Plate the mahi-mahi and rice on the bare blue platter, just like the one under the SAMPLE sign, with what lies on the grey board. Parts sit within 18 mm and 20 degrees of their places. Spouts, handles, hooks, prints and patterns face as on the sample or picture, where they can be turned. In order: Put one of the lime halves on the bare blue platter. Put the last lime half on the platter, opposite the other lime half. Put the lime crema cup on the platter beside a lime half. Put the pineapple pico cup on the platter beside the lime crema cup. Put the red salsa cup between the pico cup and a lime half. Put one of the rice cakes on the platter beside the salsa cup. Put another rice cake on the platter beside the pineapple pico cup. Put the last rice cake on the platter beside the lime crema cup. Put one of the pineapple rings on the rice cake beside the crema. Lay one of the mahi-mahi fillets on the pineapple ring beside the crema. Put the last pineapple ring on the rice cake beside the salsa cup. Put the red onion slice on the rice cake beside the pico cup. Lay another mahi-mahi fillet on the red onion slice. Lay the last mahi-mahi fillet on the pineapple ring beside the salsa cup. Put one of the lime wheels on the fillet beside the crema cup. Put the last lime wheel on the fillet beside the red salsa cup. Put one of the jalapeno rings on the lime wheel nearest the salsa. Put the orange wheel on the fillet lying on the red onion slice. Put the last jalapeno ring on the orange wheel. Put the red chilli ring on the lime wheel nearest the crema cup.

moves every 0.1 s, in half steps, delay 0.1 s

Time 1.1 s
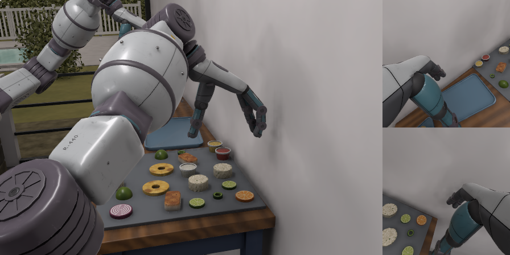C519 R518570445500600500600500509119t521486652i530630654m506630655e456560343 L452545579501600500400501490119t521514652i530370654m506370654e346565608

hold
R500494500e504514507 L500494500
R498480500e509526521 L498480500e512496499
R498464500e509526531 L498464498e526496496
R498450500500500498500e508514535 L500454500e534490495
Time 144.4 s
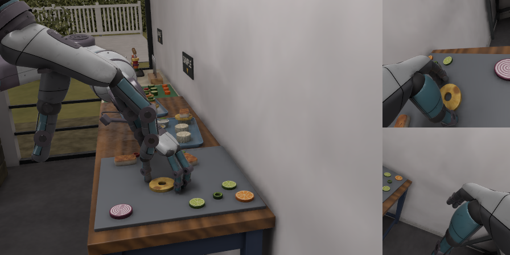C519 R467546366501600500600499509119t521486652i530630654m506630655e393550276 L478616477501600500413501549084t521495653i534390655m509390654e397541588

Lt500490500i500505500m500510500
Lt500496500i500505500m500505500
Lt500496500i500505500m500505500
hold
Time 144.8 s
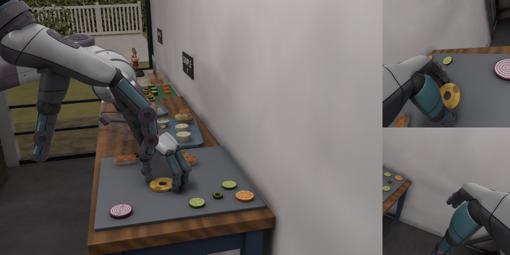C519 R467546366501600500600499509119t521486652i530630654m506630655e393550276 L478616477501600500413501549072t521489653i534397655m509397654e397542588

Lt501496500
Lt501496500
Lt501500500i500501500m500501500
Lt500498500
hold
Li500502500m500502500
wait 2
L500502500
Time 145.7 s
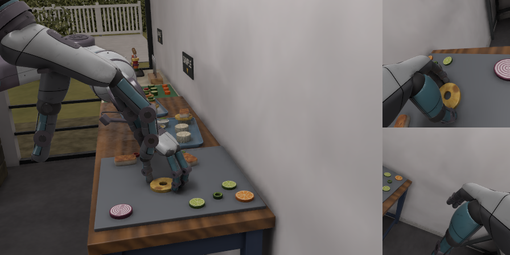C519 R467546366501600500600499509119t521486652i530630654m506630655e393550276 L478616477501600500413501549070t521488653i534398655m509399654e397542588

L500496500
L500490500
L500484500t500497500
L500476500
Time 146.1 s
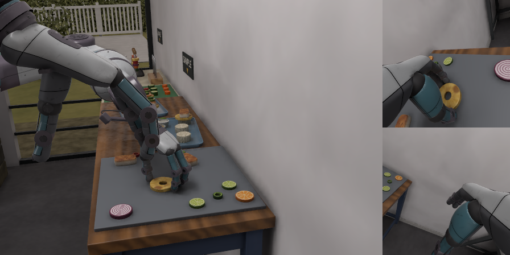C519 R467546366501600500600499509119t521486652i530630654m506630655e393550276 L478614477501600500413500549069t521488653i534399655m509399654e397541588

L500470500
L500462500
L500462500
L502474500e495484503
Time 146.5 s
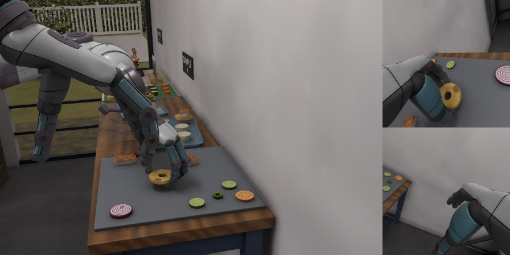C519 R467546366501600500600499509119t521486652i530630654m506630655e393550276 L478608477501600500413501549068t521488653i534399655m509399654e396539588

Re500500500 Le500492500
hold
hold
hold
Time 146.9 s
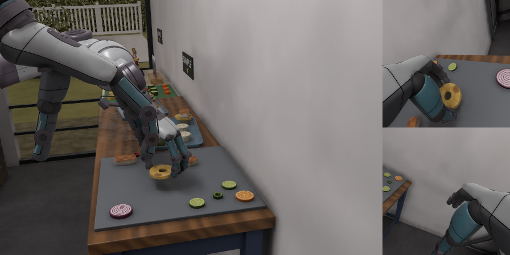C519 R467546366501600500600499509119t521486652i530630654m506630655e393550276 L478605477501600500413500549068t521488653i534399655m509399654e396537588

hold
L500492500
L500484502
L501474504500492500500
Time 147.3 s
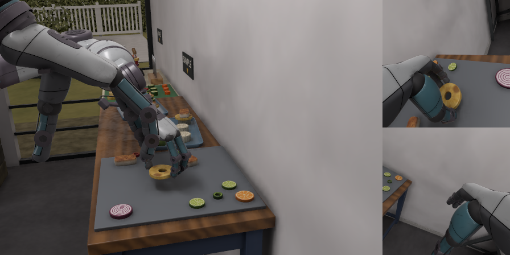C519 R467546366501600500600499509119t521486652i530630654m506630655e393550276 L478605477501600500413500549068t521488653i534399655m509399654e396537588

L499466506500484500500
L501456512500474500500e496476499
L502452520500464500500e494470499
L505452532500460500500e490470500
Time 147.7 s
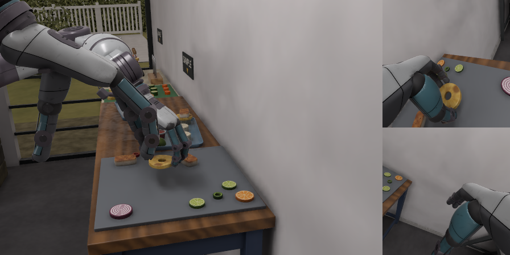C519 R467546366501600500600499509119t521486652i530630654m506630655e393550276 L478597479500600500407500536068t521488653i534399655m509399654e395534588

L506458544500462500500
L508464554502462500500
L507474562502462500500
L508486564502460500500
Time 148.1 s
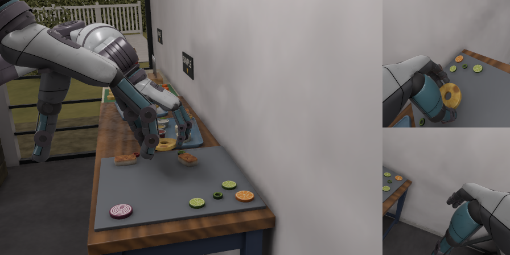C519 R467546366501600500600499509119t521486652i530630654m506630655e393551276 L480588489501600499400501508068t521488653i534399655m509399654e392529589

L508492566502460500500e482492510
L508496566502462500500e483492508
L508498566502462500500e485496507
L508502566502462502500e488502509
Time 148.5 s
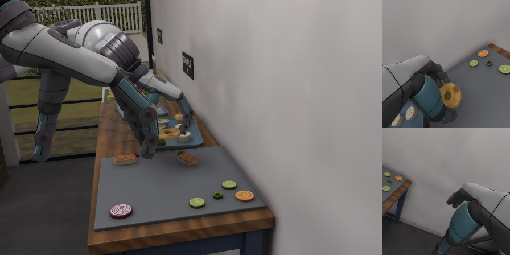C519 R467546366501600500600499509119t521486652i530630654m506630655e393550276 L481587503501600499402501479068t521488653i534399655m509399654e387528591

L508500566502462502500e491502506
L508502566502460500500e493498504
L508502566502460500500
L510500565502462500500
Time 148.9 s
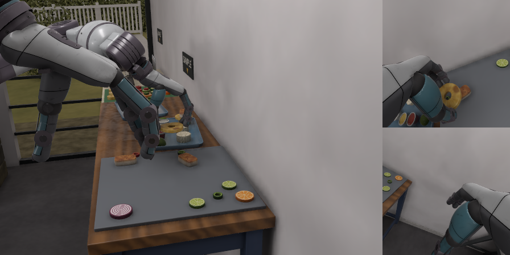C519 R467546366501600500600499509119t521486652i530630654m506630655e393550276 L483587517501600500412500452068t521488653i534399655m509399654e385529593

L510500565502462500500
L508502566502462502500
L508502566502460502500e500494500
L508500566502460500500
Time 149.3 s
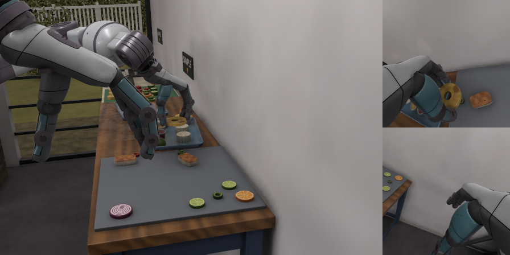C519 R467546366501600500600499509119t521486652i530630654m506630655e393550276 L485587531500600500430500429068t521488653i534399655m509399654e384530594

L508500566502462500500
L508502566502462502500
L510502565500462500500
L510504565502462500500e505498497
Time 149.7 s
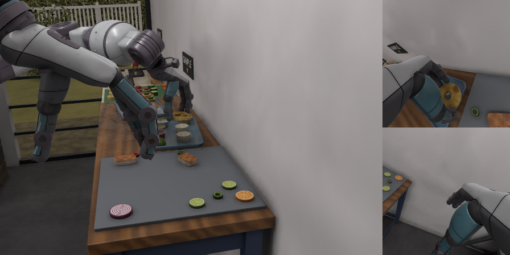C519 R467546366501600500600499509119t521486652i530630654m506630655e393550276 L486587545500600500453500412068t521488653i534399655m509399654e384530594

L508510564502462500500e509496494
L507514562502462502500
L509524558502462502500
L507536552502462500500
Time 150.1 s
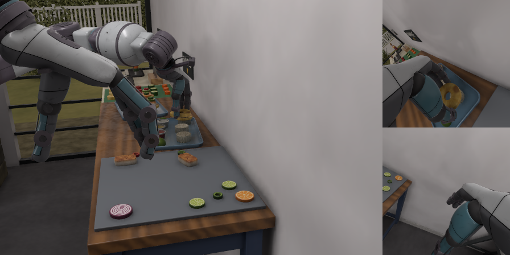C519 R467546366501600500600499509119t521486652i530630654m506630655e393550276 L488589559500600500479500402068t521488653i534399655m509399654e385530593

L506546544502462500500
L503550532500468500500e521516491
L504546518500478500500e517510492
L501540506502488500500
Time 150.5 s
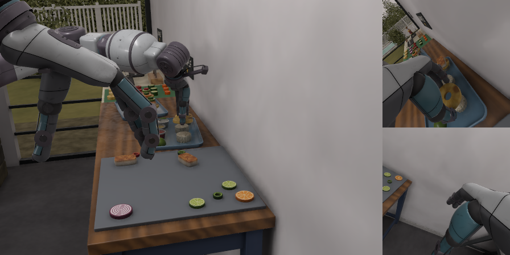C519 R467546366501600500600499509119t521486652i530630654m506630655e393550276 L489599567500600500505500400068t521488653i534399655m509399654e389534592

L500532502
L500522500
L500514500
L500506500
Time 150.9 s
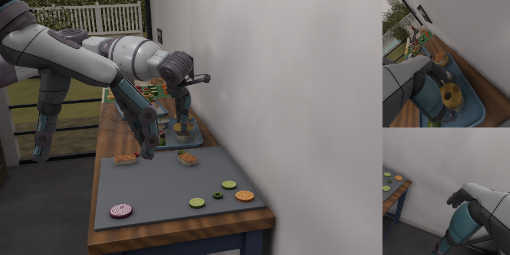C519 R467546366501600500600499509119t521486652i530630654m506630655e393550276 L489605568500600501508501400068t521488653i534399655m509399654e391536591

hold
hold
L500508500
L500514500
L500516500
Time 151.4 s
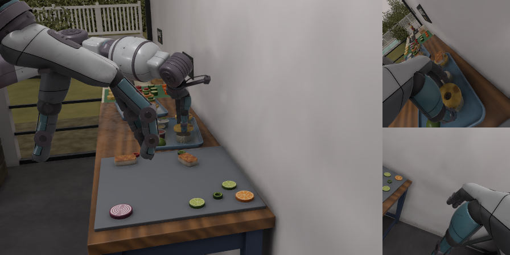C519 R467546366501600500600499509119t521486652i530630654m506630655e393550276 L489606568500600501508501400068t521488653i534399655m509399654e391537591

L500512500t499498500
L498508500t500499500
L498504500t500501500i500499500m500499500
L500502500
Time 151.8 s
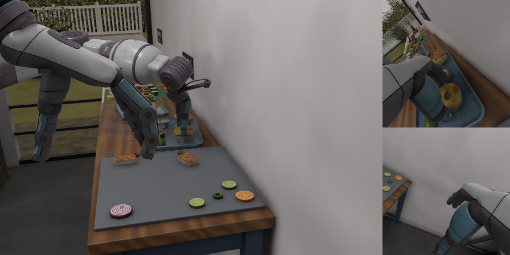C519 R467546366501600500600499509119t521486652i530630654m506630655e393550276 L489609568500600501508501400068t521488653i534399655m509399654e391538591

Lt500501500i500498500m500498500
Lt500502500i500498500m500498500
Lt500505500i500494500m500494500
Lt501504500m500494500
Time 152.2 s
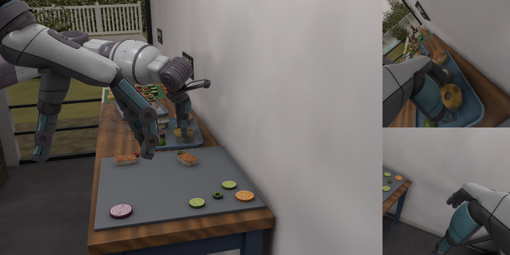C519 R467546366501600500600499509119t521486652i530630654m506630655e393550276 L489609568500600501508501400071t521489653i534397655m509397654e391538591

hold
hold
L500498500
L500494500
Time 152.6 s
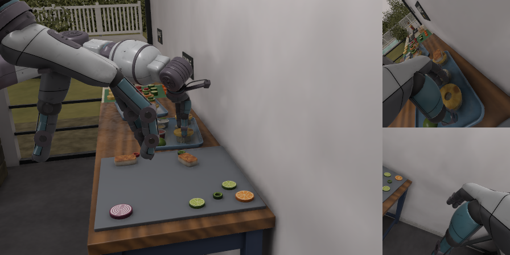C519 R467546366501600500600499509119t521486652i530630654m506630655e393550276 L489609568500600501508501400080t522493653i534392655m509392654e391538591

L500486500
L500478500
L500470498500506500500e494486501
L499464496500514500500t500499500i500501500e487482505
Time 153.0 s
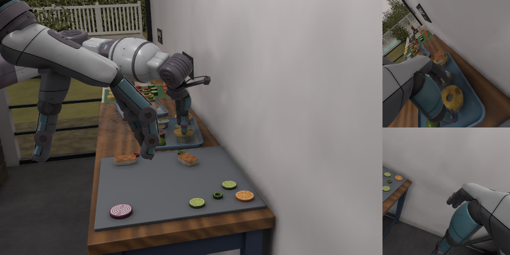C519 R467546366501600500600499509119t521486652i530630654m506630655e393550276 L489606568500600501508501400080t522493653i534392655m509392654e391538591

L496456493500524500500t500495500i500504500m500504500e479480509
L495450485500532500500t500494500i500505500m500505500
L493450477498538500500i500505500m500505500
L491454467498540500500t500498500i500501500m500501500
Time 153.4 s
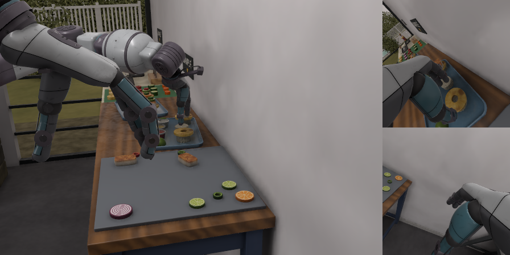C519 R467546366501600500600499509119t521486652i530630654m506630655e393550276 L489596565500600501488501401072t522488653i534396655m509396654e386534593

L489462457500540500500t500498500i500501500m500501500
L485470452500540500500t500501500e474486510
L486478448498540500500t500498500i500502500m500502500
L484484444498538500500t500499500i500501500
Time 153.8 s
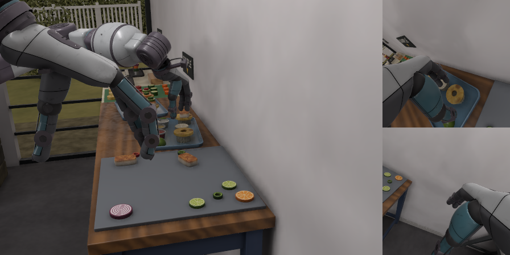C519 R467546366501600500600499509119t521486652i530630654m506630655e393550276 L486588556500600501459501409069t522487653i534398655m509397654e380531596

L484494444498538500500t500497500i500501500
L484498444498540500500t499500500
L485500442498540500500
L483500442498540500500t500501500e487500505
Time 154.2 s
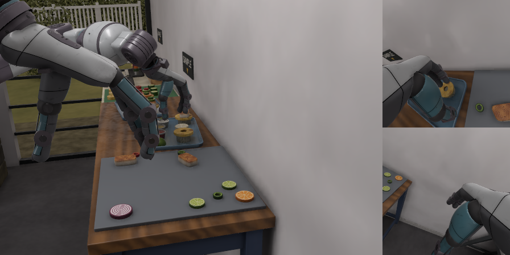C519 R467546366501600500600499509119t521486652i530630654m506630655e393550276 L483587544500600501435501424066t521485653i534399655m509398654e377532597

L483500442498540500500e487500505
L484500444498538500500e489502505
L484502444498538500500e487504507
L485500442498540498500e489500505
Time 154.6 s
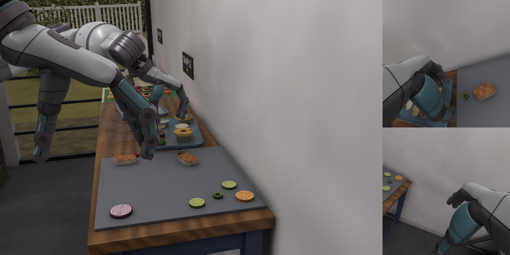C519 R467546366501600500600499509119t521486652i530630654m506630655e393550276 L479587532500600501416501446067t521486653i534399655m509398654e374532598

L485500442498540500500
L483500442498540500500
L483502442498540500500
L484502444498538500500
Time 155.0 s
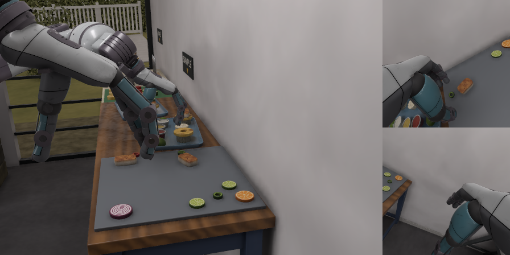C519 R467546366501600500600499509119t521486652i530630654m506630655e393550276 L476587519501600501404501473067t521486653i534399655m509398654e373532599

L484502444498538500500
L483500442498540500500e503498497
L485500442498540500500e505494497
L485500442498540500500e507494496
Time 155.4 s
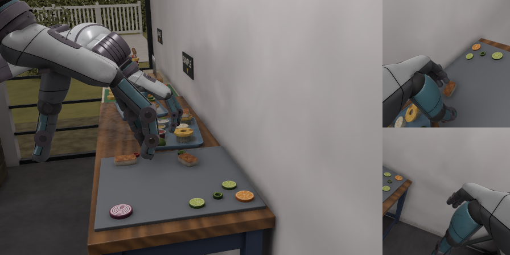C519 R467546366501600500600499509119t521486652i530630654m506630655e393550276 L472587507501600501400501502067t521486653i534399655m509398654e374533599

L485500442496540501500
L484500444498540502500
L484500444498540502500
L485500442498538500500
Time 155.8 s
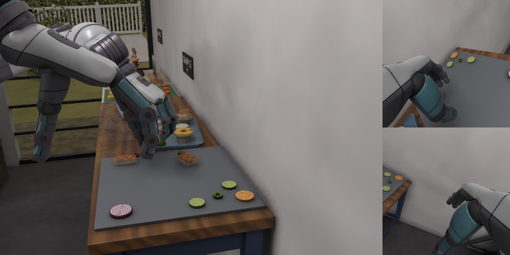C519 R467546366501600500600499509119t521486652i530630654m506630655e393550276 L469587495501600501405500531067t521486653i534399655m509398654e376532597

L485502442498538500500
L485500442498540500500e526492486
L486500444498540500500
L483500442498540502500
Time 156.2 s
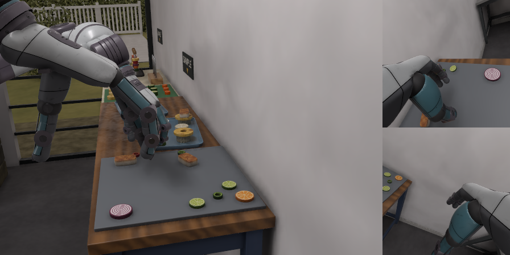C519 R467546366501600500600499509119t521486652i530630654m506630655e393550276 L465587482501600500418501557067t521486653i534399655m509398654e382531595

L483502442498540502500
L486500444498540500500
L486500444498538500500
L483500442498538500500e543498472
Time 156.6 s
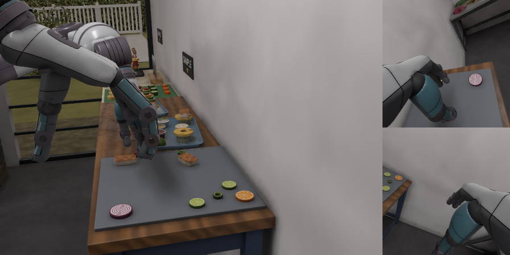C519 R467546366501600500600499509119t521486652i530630654m506630655e393550276 L462587470501600500438501579067t521486653i534399655m509398654e389531591

L483504442498540502500e546500469
L486508444498540502500e546504469
L486516446500540500500
L486520448500540500500
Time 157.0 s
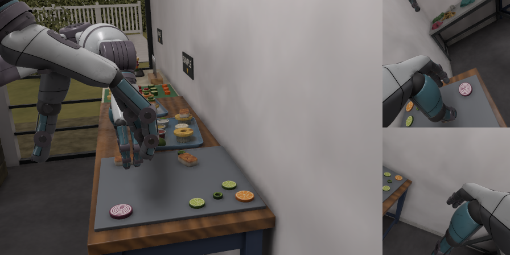C519 R467546366501600500600499509119t521486652i530630654m506630655e393550276 L459588458500600500464501593067t521486653i534399655m509398654e399531585

L485530452498540502500
L487540458498538502500
L492532471498528500500e532524477
L495516487e514506489
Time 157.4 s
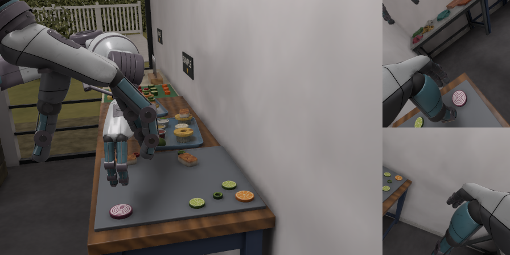C519 R467546366501600500600499509119t521486652i530630654m506630655e393550276 L456595448500600499492500600067t521486653i534399655m509398654e409537577

L500502498500502500500
hold
hold
L499516496500510500500
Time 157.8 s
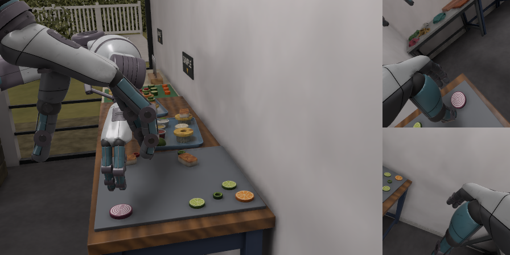C519 R467546366501600500600499509119t521486652i530630654m506630655e393550276 L456596447500600499494501600067t521486653i534399655m509398654e411537576

L497538486500526500500
L497550484500532500500
L497548488500528500500
L499540494500516500500e514524489
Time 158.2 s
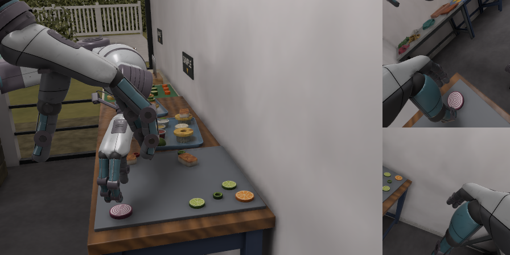C519 R467546366501600500600499509119t521486652i530630654m506630655e393550276 L455603445500600499512501599067t521486653i534399655m509398654e415543573

L497532497e505512497
L498522500e503508495
L500516500500500500500e500506500
L500510500
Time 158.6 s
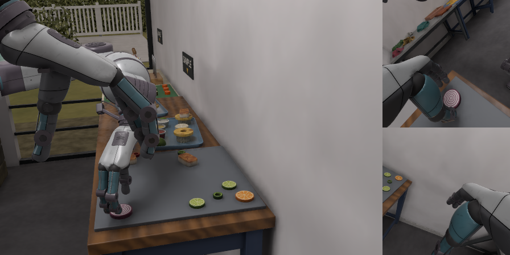C519 R467546366501600500600499509119t521486652i530630654m506630655e393551276 L455609444500600499516501599067t521486653i534399655m509398654e417547571

L500506500
hold
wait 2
L500502500
L500506498
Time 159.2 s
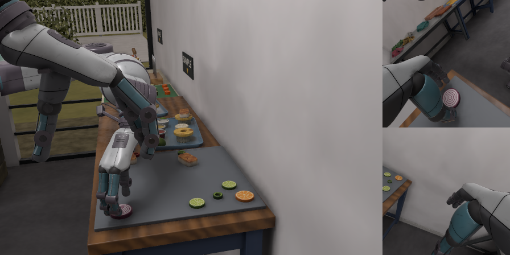C519 R467546366501600500600499509119t521486652i530630654m506630655e393550276 L455611444500600499516501599067t521486653i534399655m509398654e417547571

L500510498
L500510498
L500510498
L500508498
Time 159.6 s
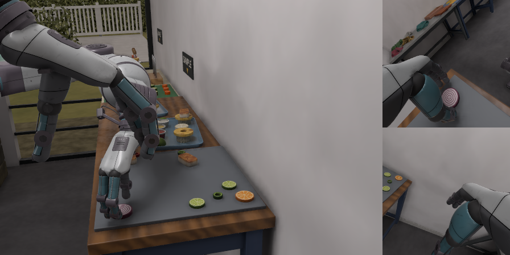C519 R467546366501600500600499509119t521486652i530630654m506630655e393550276 L455612444500600499516501599067t521486653i534399655m509398654e417548571

L500508500
L500510500
L500510500
L500510500
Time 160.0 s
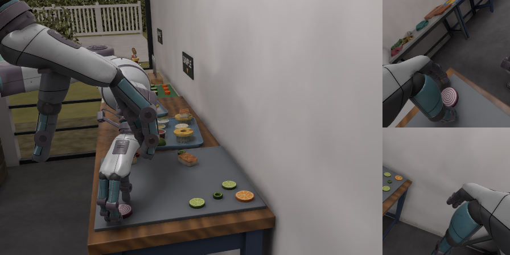C519 R467546366501600500600499509119t521486652i530630654m506630655e393550276 L455615444500600499516501599067t521486653i534399655m509398654e417550571

L500508500
L500506500
L500500500
hold
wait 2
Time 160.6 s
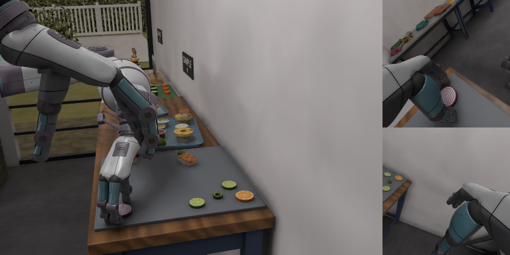C519 R467546366501600500600499509119t521486652i530630654m506630655e393550276 L455616444500600499516501599067t521486653i534399655m509398654e417550571

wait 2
L502504500
L502506500t500498500i500502500m500502500
Lt500495500i500505500m500505500
Lt500491500i500505500
Lt500495500i500505500m500505500
Lt500496500i500505500m500504500
